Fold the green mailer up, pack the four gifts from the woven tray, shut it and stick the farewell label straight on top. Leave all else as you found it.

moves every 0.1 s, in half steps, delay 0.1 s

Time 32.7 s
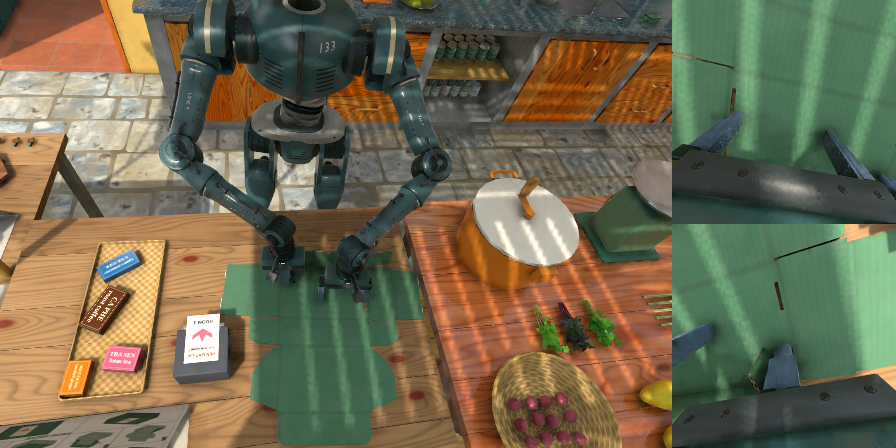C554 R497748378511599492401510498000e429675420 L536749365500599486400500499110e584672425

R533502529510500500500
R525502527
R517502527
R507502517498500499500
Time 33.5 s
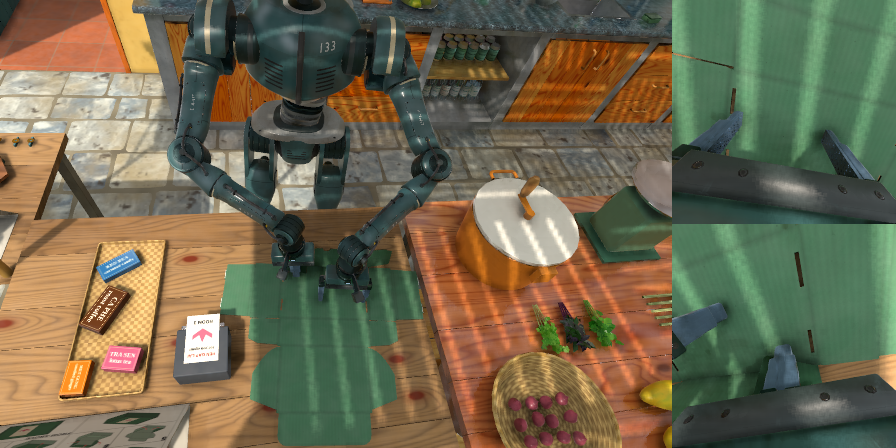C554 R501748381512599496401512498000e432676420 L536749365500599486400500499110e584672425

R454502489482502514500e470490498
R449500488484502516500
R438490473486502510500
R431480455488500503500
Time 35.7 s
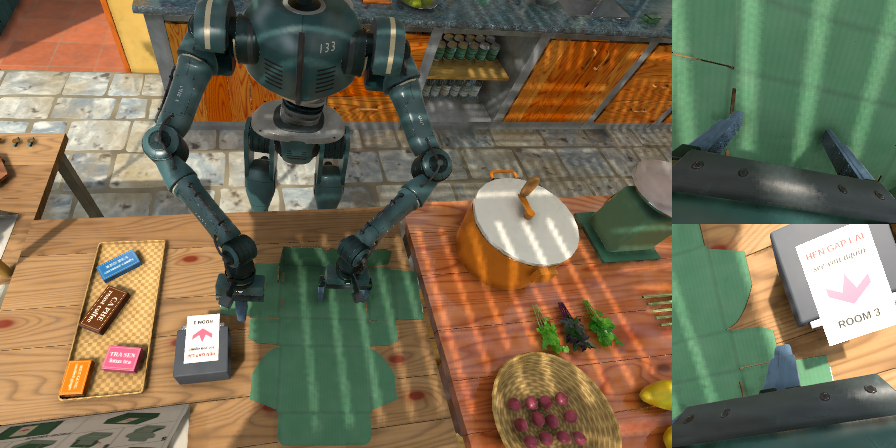C554 R470738344501594465400500498000e422666417 L536749365500599486400500499110e584672425

R499572492500498500500
R499566494
R501536496
R506516499
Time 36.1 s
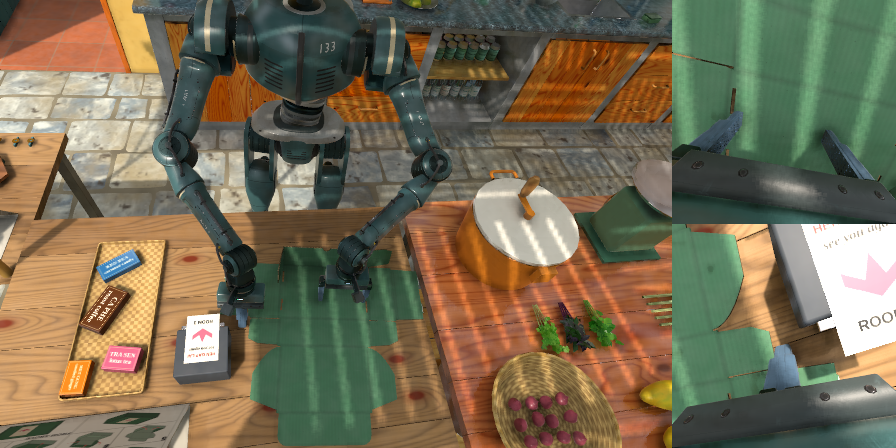C554 R470748343501594466400500498000e427671418 L536749365500599486400500499110e584672425

R511506498
R516504499
R518504498
R511504498
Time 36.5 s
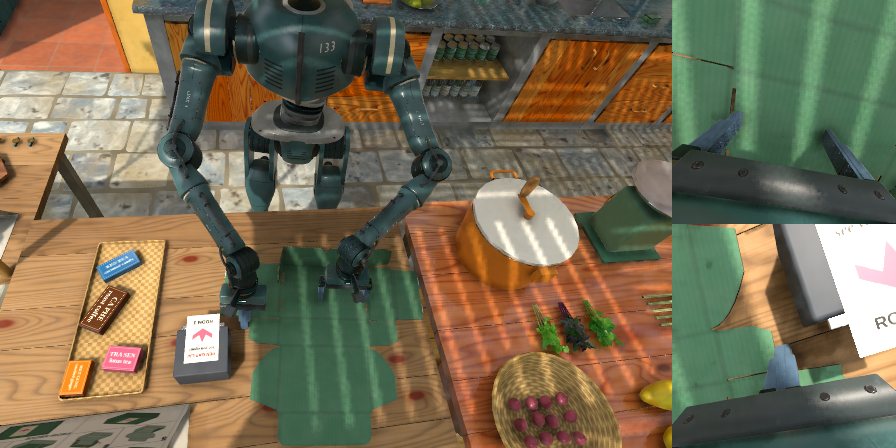C554 R472750343501594465400500498000e429672418 L536749365500599486400500499110e584672425

R511504498
hold
hold
R511498498
R511492498
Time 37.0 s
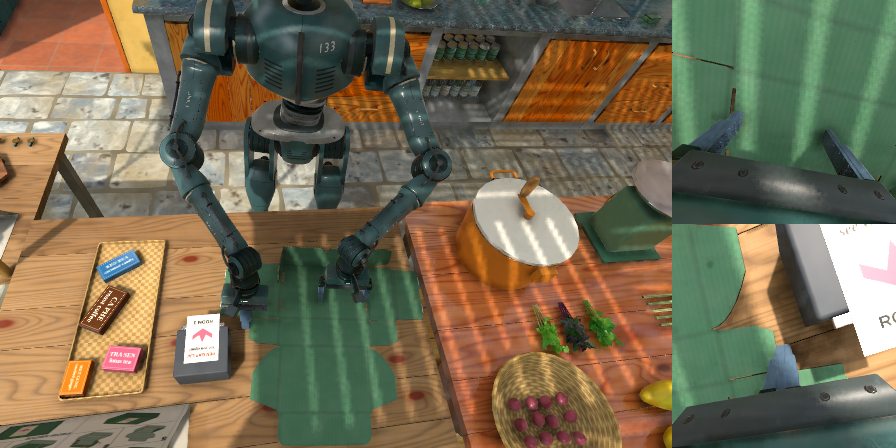C554 R472750343500594465400499498000e430672418 L536749365500599486400500499110e584672425

R511482498
R513474499e490482493
R517466500
R520464500
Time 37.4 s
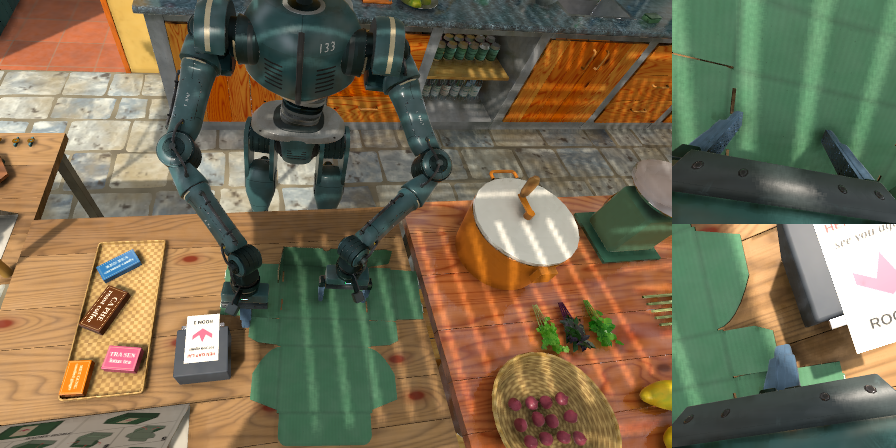C554 R472746343500594465400499498000e428670417 L536749365500599486400500499110e584672425

R526464499
R527468500
R534470500
R537474500
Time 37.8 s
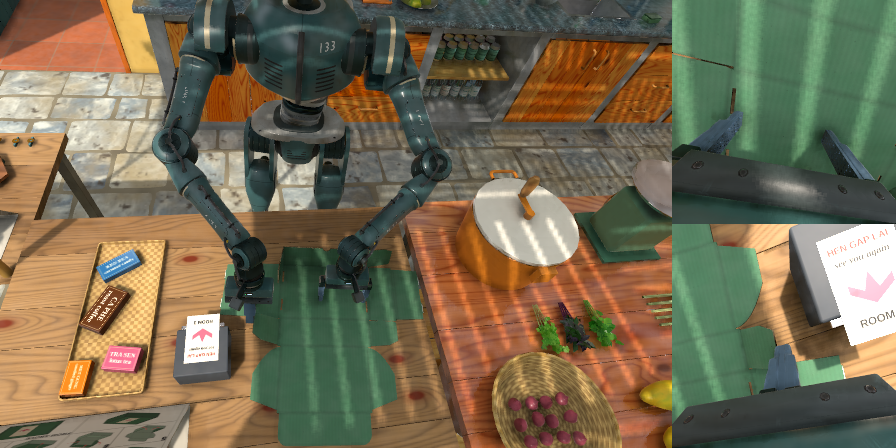C554 R476738343500594465400499498000e428666416 L536749365500599486400500499110e584672425

R542478500
R543484499
R544490500
R547496499501500498500
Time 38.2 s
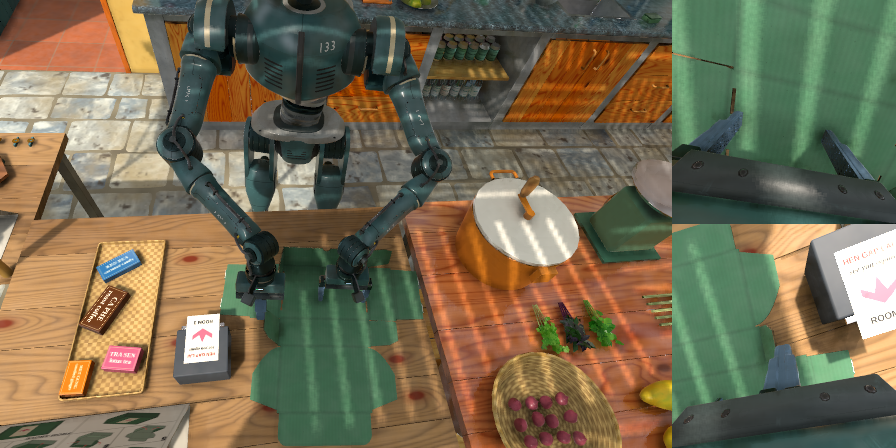C554 R483732344500594465400500498000e432664414 L536749365500599486400500499110e584672425

R549510501499500494500
R550524499497500490500
R553530498495500489500
R556532498494500488500
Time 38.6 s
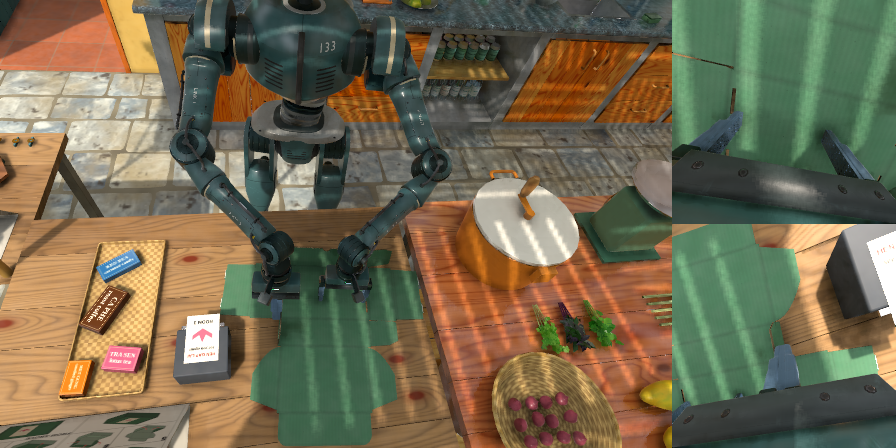C554 R493733344504593464400503498000e439665414 L536749365500599486400500499110e584672425

R550542499494500488500e535518510
R540550499494500488500e532520511
R527548500497500490500
R516540499
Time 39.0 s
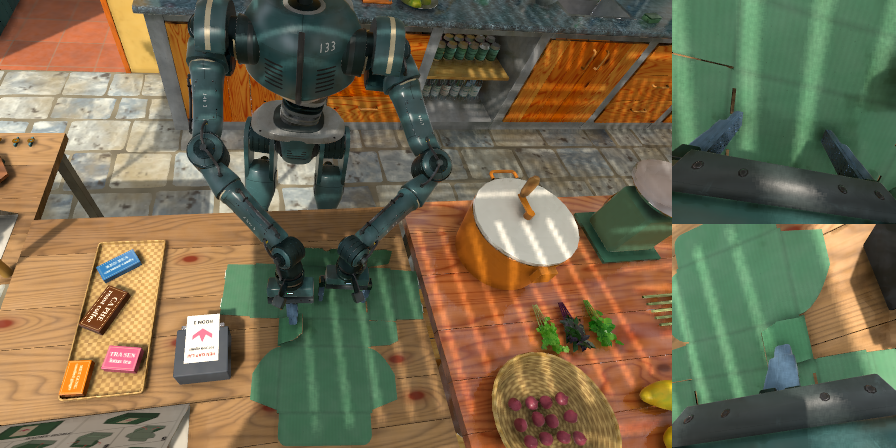C554 R504741344512591460401512498000e447669416 L536749365500599486400500499110e584672425

R507530497
R504524498500500500500
hold
R498504499
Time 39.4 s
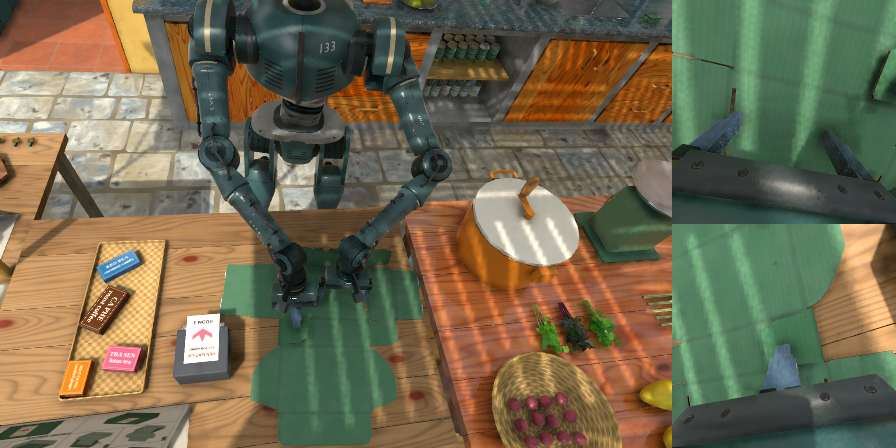C554 R506747344514590459401514498000e451672419 L536749365500599486400500499110e584672425

R487470498505500503500
R471430496510500507500
R464408496513500509500
R468416504516498509500
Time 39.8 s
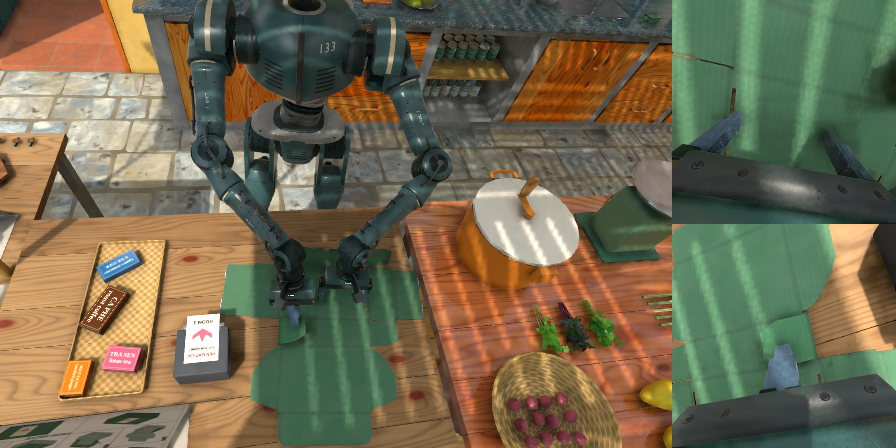C554 R503740344512592462401512498000e446669416 L536749365500599486400500499110e584672425

R486440517516498509500e479462485
R501466533513500509500
R525488557515500510500
R538502571516500512500
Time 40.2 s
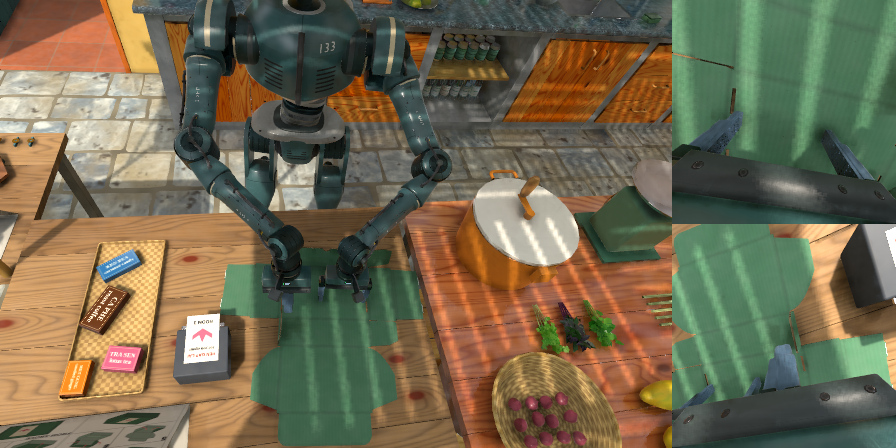C554 R499727348506596471400506498000e441662413 L536749365500599486400500499110e584672425

R530506551511498508500
R510504517
hold
hold
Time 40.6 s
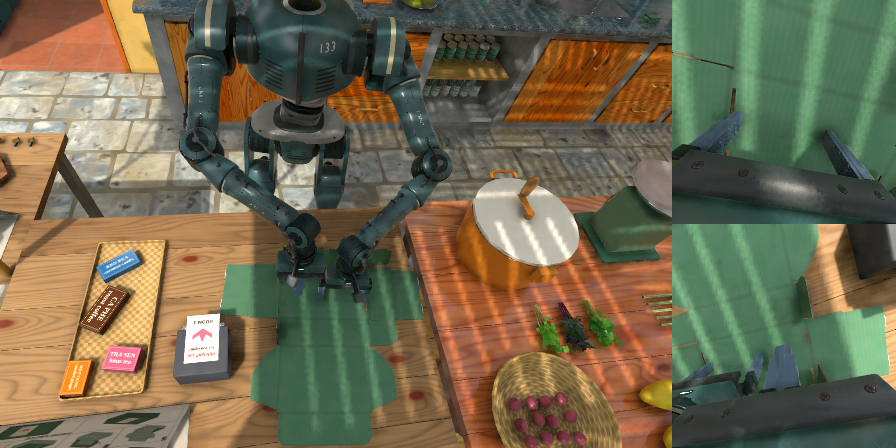C554 R504726359501598478400500497000e444662413 L536749365500599486400500499110e584672425

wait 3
R501502496
R501502496502500501500
hold
hold
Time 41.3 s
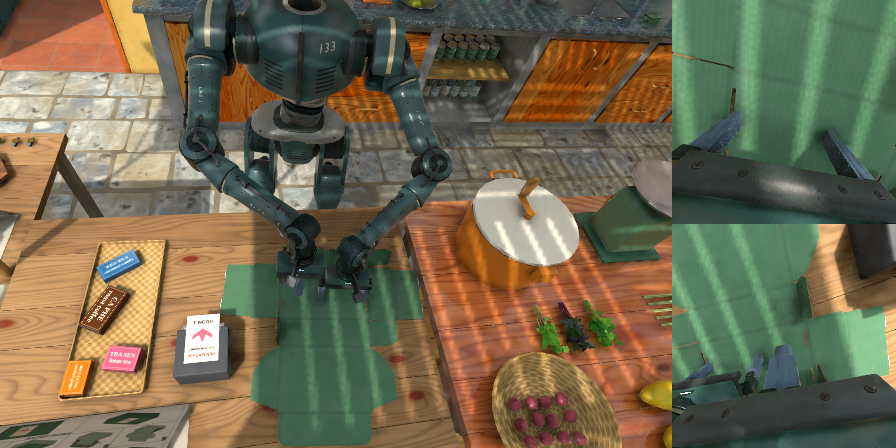C554 R504726358501598479400500497000e444662413 L536749365500599486400500499110e584672425

hold
L518486506497498500460
R500506500500500500540 L535450513494498501460e556470515
R508516513498500499540 L548420522492498501460e574456524
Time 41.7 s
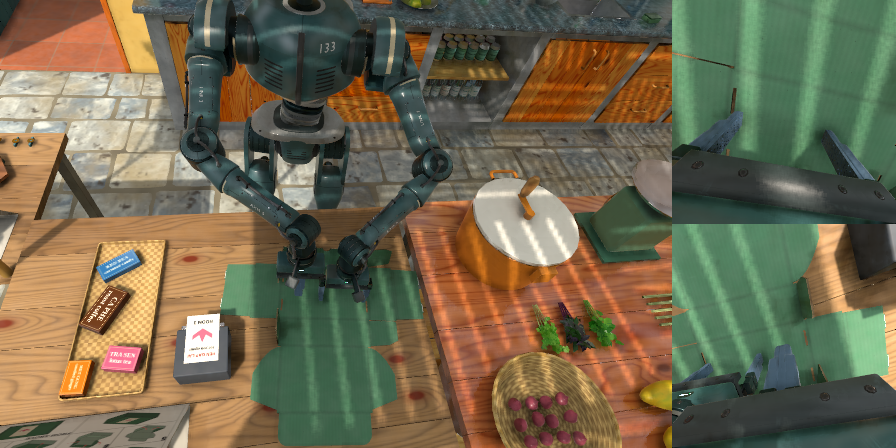C554 R504727358500598479400500497000e444662413 L537749365501599486400500499110e586672425

R516530526496500499540 L551418539493500500460e579456534
R518538530496500499540 L551430549493500500460
R521540530496500499540 L548442559493498500460
R521540530496500499540 L540458575493498500460
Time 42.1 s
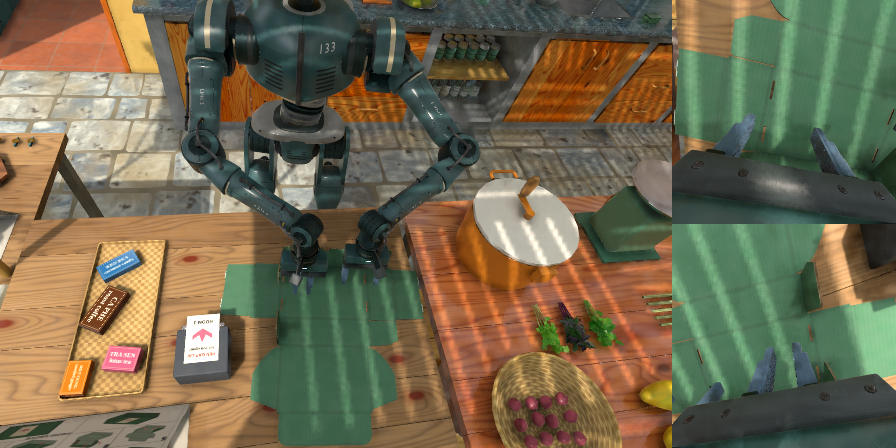C554 R507732362501597477400500497028e444665414 L547733372500598479400500498073e602663432

R518544530494500501540 L529476590494500498460
R509558519497500500534e515522513 L521490598494500498460
R504568505e521524515 L515500599496500499460
R500556500e518520513 L511512584500498497463
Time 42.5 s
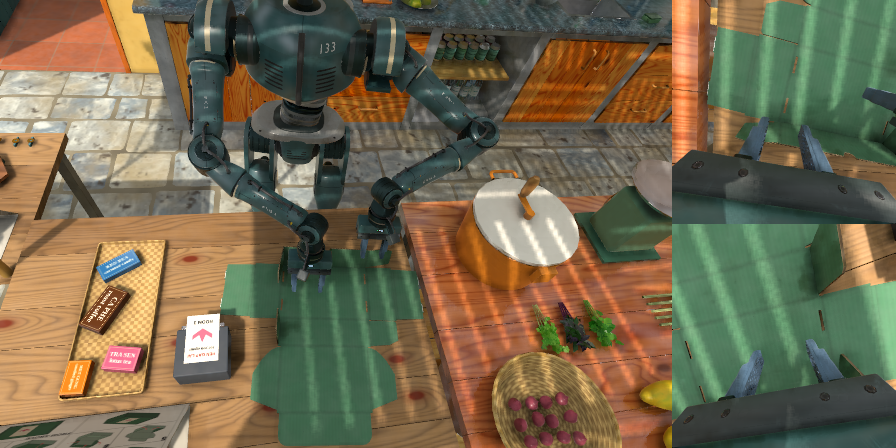C554 R511742368501597474400500498064e446670417 L554726390501596474400501498037e615659445

R500536500 L511526564503498492500
R500524500 L511548540505498489500
R498526499 L511570523508498489500
R497528500 L510588507509496487500e474536479
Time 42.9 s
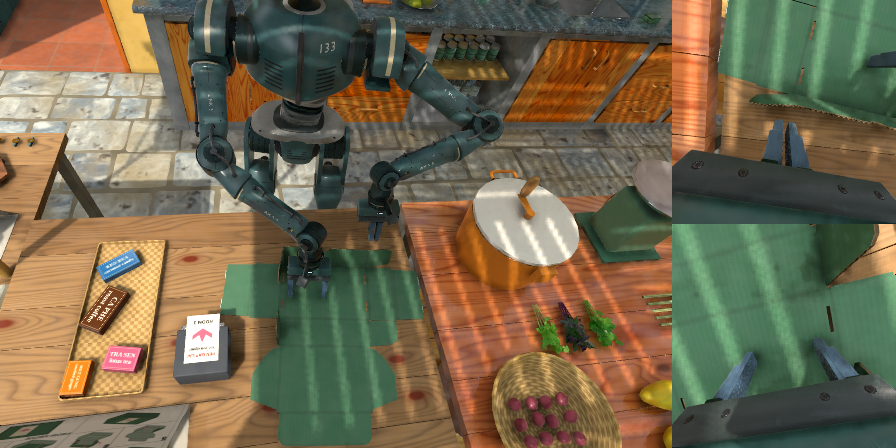C554 R511749368501596474400500497079e449673419 L557731404506596474400505496001e618660452

L512588494508496486500
L530558479
L546520467
L548502451
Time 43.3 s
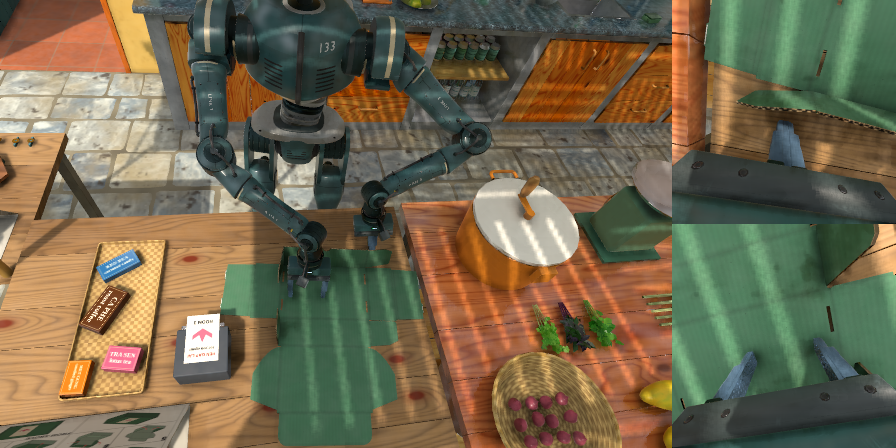C554 R511749368501596474400500497079e450673419 L560747404515597479401514495000e614666448

L537500438
L523502437
L512502442
L499502443
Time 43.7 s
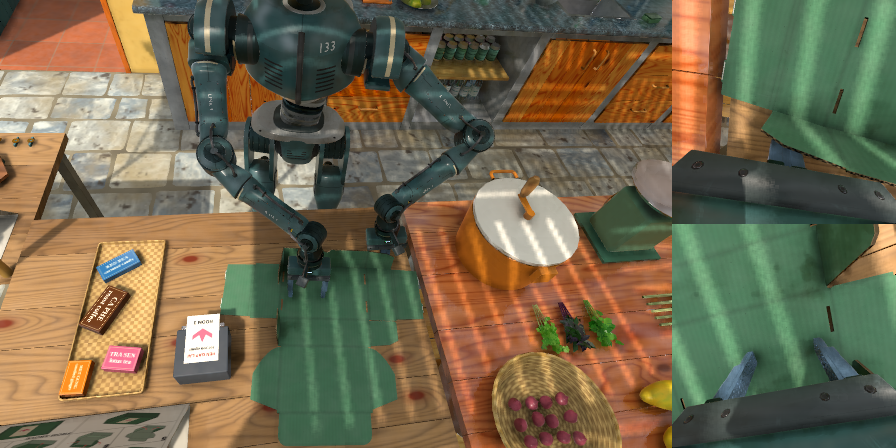C554 R511749368501596474400500497079e450673419 L568748393515597479401514495000e614664447

L486502441502500501500
L468502442500502510500e473504466
L452500446500504520500
L442500461509504526500
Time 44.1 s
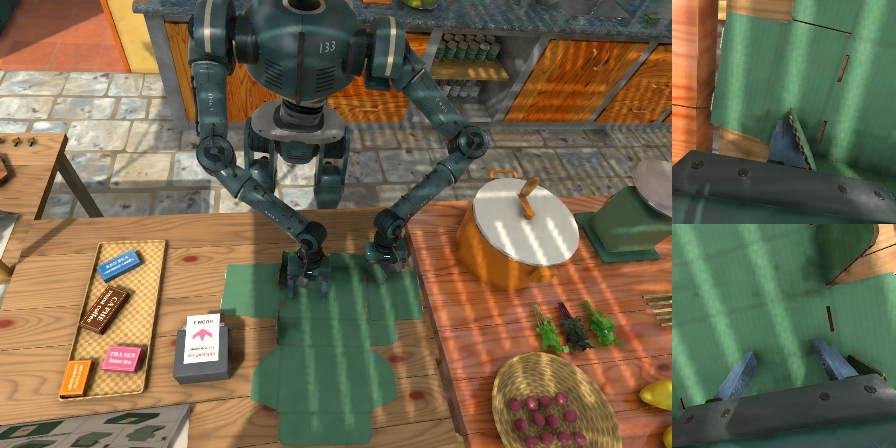C554 R511749368501596474400500497079e450673419 L565748382512597480401511495000e609666441

L436502476516504526500
L438502490520504524500
L443502504519502521500
L452502515518500513500
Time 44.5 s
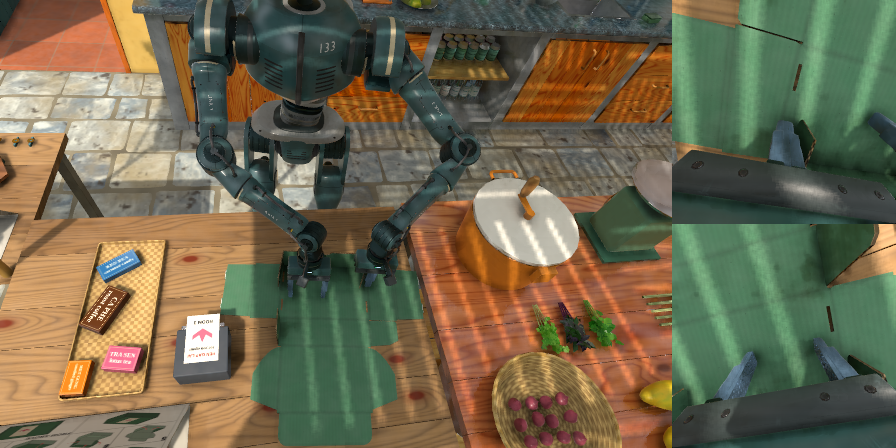C554 R511749368501596474400500497079e449673419 L552747376493599489400493498000e603668436

L458504521517500504500
L466504527
L475504529
L483502527
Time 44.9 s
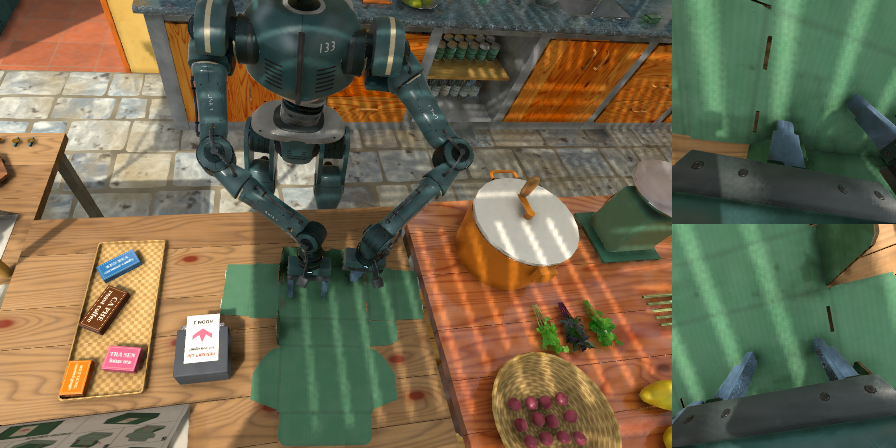C554 R511749368501596474400500497079e450673419 L543747381488599499401488498000e599670433

L494502515
L522504479497500500500e506490499
L548504446491500499500
L559502452487500493500
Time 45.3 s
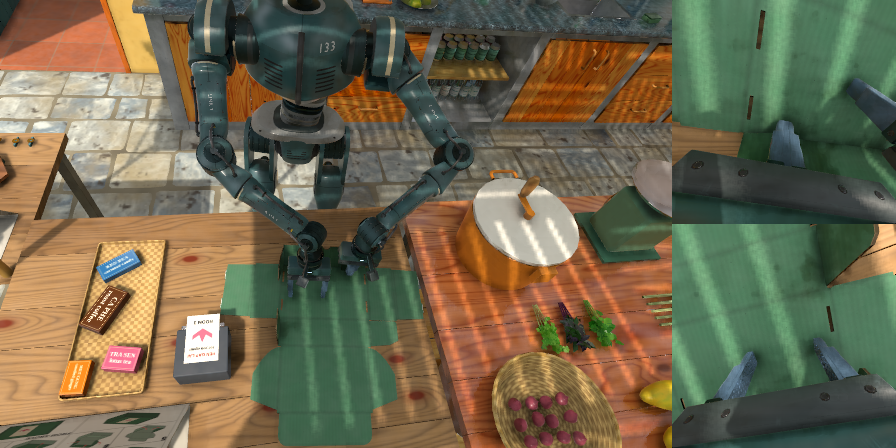C554 R511749368501596474400500497079e450673419 L542747383488599498401488498000e600670434

L554502477485498487500
L549502491483498483500
L551502490483498483500
L563492474485500490500
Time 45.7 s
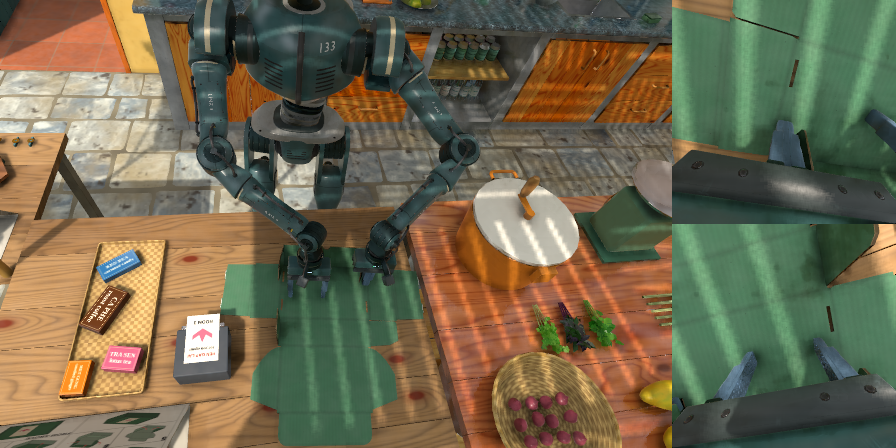C554 R511749368501596474400500497079e450673419 L554747377496599487400496498000e604667436

L573482456488500496500
L570476440488500499500
L556478429489500502500
L543480415489500502500e488488479
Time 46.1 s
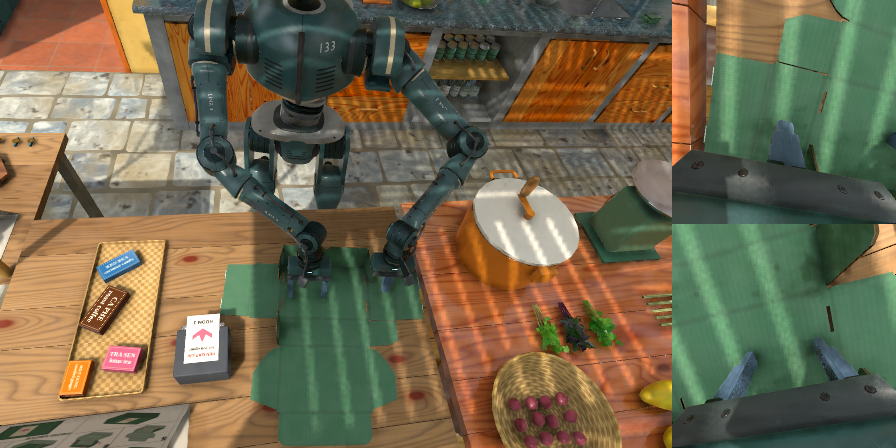C554 R511749368501596474400500497079e450673419 L568744369501597477400501498000e608664439

L535484410488500499500e476492468
L530484403488500499500e467496464
L527484411488500499500
L516492443
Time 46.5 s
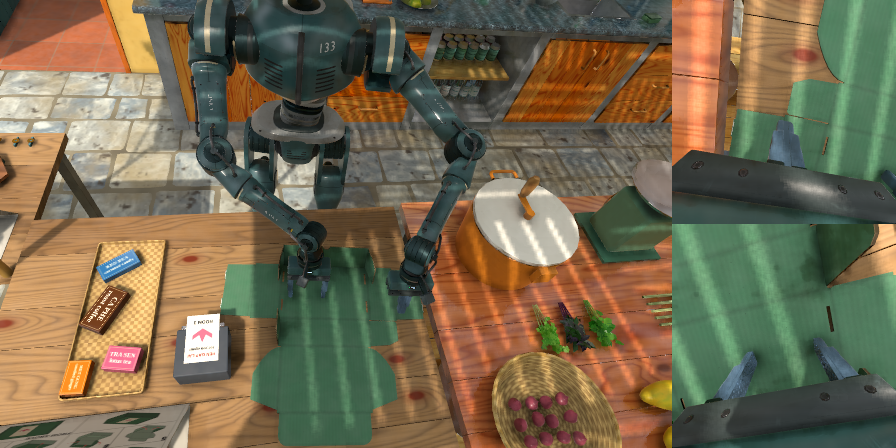C554 R511749368501596474400500497079e449673419 L576739351501595469400500498000e604663433

L506500477
hold
hold
hold
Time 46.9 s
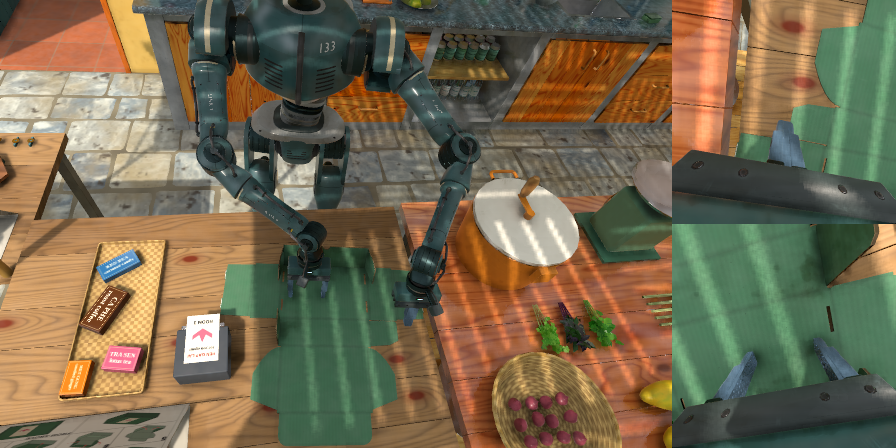C554 R511749368501596474400500497079e450673419 L578737344501594466400500498000e600663430

hold
L500506497
L501508496
L501508496
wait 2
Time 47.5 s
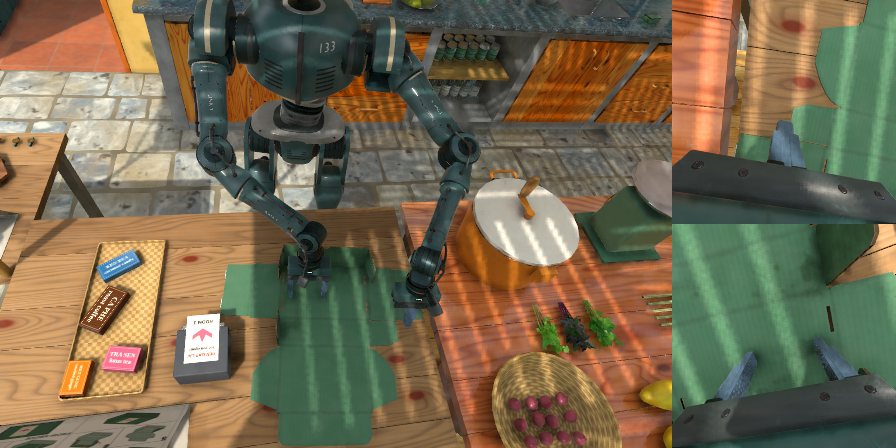C554 R511749368501596474400500497079e450673419 L578738344501594466400500498000e600663430

L503542500
L504574501
L504568501
L502538497
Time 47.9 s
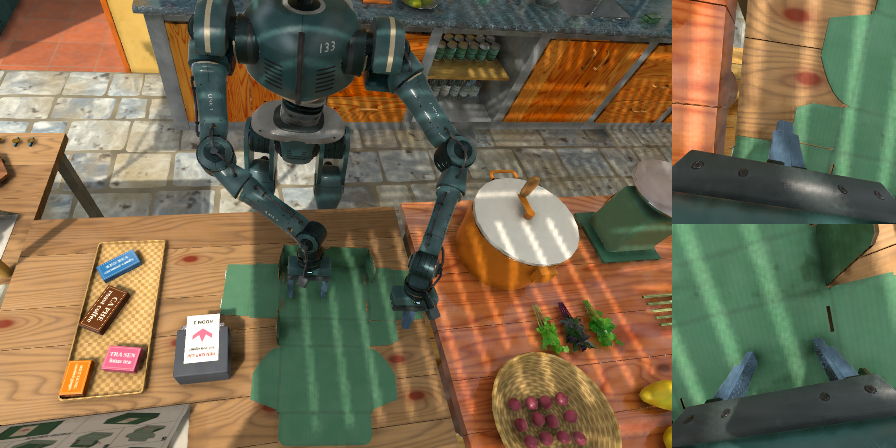C554 R511749368501596474400500497079e449673419 L578745345501594466400501498000e597667430

L495516497
L490508497
L485508497
L480508498
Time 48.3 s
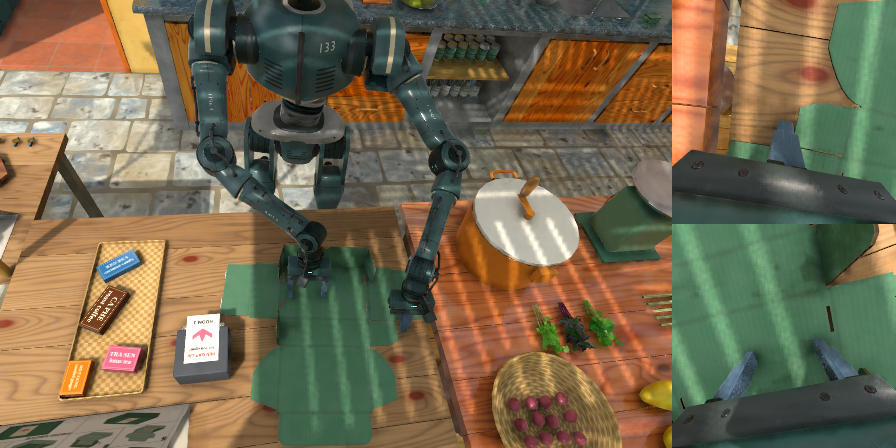C554 R511749368501596474400500497079e450673419 L578749345502594466400501497000e595669430

L482508497
L488508496500500503500
hold
hold
